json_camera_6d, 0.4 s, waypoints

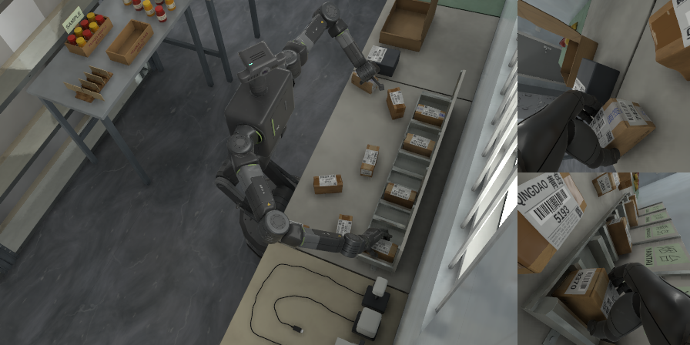R 479 295 1874, 58 59 57, 42 -81 41, 58, tips 16 11 124, 21 83 125, 4 83 125, -13 83 121, -27 91 108. L 535 -468 2330, -17 22 96, -72 64 -27, 55, tips 15 -10 125, 21 -81 126, 4 -80 126, -12 -80 121, -27 -82 109. Base. Camera 1888, -12 -50 -86
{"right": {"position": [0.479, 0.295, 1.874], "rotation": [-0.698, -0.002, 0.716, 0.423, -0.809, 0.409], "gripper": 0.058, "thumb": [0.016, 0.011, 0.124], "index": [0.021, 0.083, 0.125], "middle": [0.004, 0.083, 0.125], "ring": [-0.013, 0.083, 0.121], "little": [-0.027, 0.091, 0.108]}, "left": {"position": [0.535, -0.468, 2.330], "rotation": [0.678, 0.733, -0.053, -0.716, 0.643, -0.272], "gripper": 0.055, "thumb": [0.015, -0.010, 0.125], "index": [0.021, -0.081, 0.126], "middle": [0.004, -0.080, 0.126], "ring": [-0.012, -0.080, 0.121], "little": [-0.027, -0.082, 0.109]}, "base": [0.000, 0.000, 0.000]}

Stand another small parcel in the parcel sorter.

{"right": {"position": [0.474, 0.286, 1.858], "rotation": [-0.698, -0.002, 0.716, 0.422, -0.809, 0.409], "gripper": 0.066, "thumb": [0.015, 0.007, 0.124], "index": [0.021, 0.087, 0.125], "middle": [0.004, 0.087, 0.125], "ring": [-0.013, 0.088, 0.121], "little": [-0.028, 0.093, 0.107]}, "left": {"position": [0.535, -0.468, 2.329], "rotation": [0.678, 0.733, -0.054, -0.716, 0.643, -0.273], "gripper": 0.040, "thumb": [0.015, -0.016, 0.124], "index": [0.021, -0.077, 0.125], "middle": [0.004, -0.076, 0.125], "ring": [-0.013, -0.078, 0.122], "little": [-0.027, -0.075, 0.109]}, "base": [0.000, 0.000, 0.000]}
